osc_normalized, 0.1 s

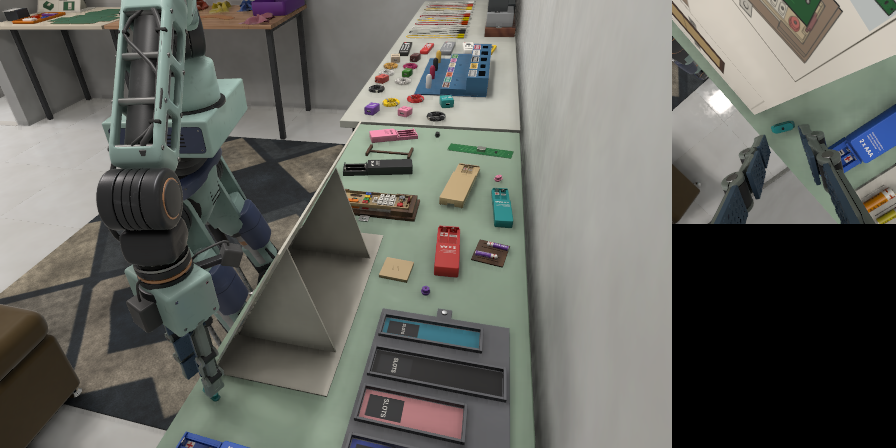R 204 -544 59, 0 0 -100, 84 -55 0, 38. Base. Camera 472 -951 588, -13 82 -56, 99 11 -6

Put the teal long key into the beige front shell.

[0.000, 0.000, -0.031, 0.000, 0.000, 0.000, 0.44, 0.000, 0.000, 0.000]
